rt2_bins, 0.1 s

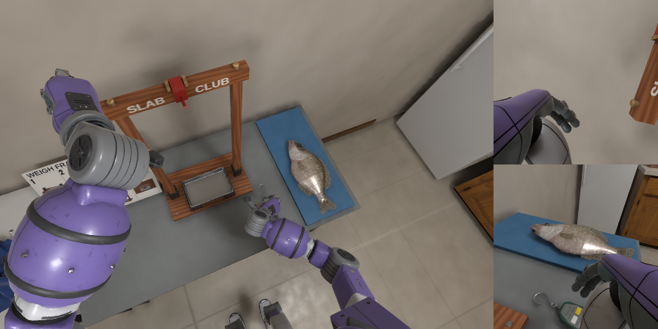R 484 -192 844, 43 13 -89, 3 -99 -13, 70, tips 15 4 125, 24 89 125, 6 89 125, -10 41 66. L 595 196 1535, 41 62 -67, -91 22 -35, 70, tips 15 -4 125, 23 -89 126, 7 -89 125, -10 -40 66. Base. Camera 232 18 1946, 36 -18 -92, -38 -93 3

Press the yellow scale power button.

0 126 126 117 127 128 118 69 128 128 128 128 128 128 128 128 128 128 128 128 128 128 128 128 128 128 69 128 128 128 128 128 128 128 128 128 128 128 128 128 128 128
